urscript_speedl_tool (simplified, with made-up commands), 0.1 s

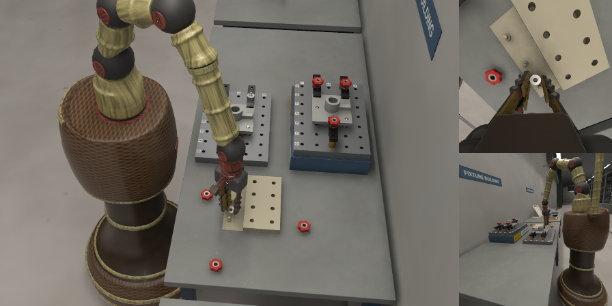R 0 1386 1016, 0 100 1, 82 1 -57, 26. Base. Camera 1427, 0 74 67, 100 0 0

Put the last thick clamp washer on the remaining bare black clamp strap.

speedl(in_tool([0.144, -0.115, -0.108, 0.00, 0.00, 0.00]), a=5)
rq_move(222)
set_base([0.000, 0.000, 0.00])
